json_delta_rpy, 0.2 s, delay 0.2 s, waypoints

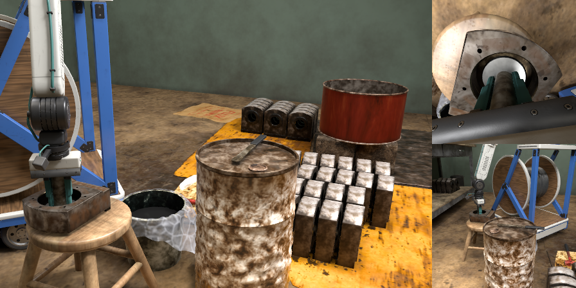R 112 -628 332, 0 0 -100, -98 20 0, 30. Camera 68 -1653 807, 39 86 -32, 91 -41 2

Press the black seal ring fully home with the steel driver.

{"arm": {"position": {"x": -0.2, "y": -0.1, "z": 12.7}, "rotation": {"roll": 0.0, "pitch": -0.1, "yaw": 0.2}, "grip": 0.18}}
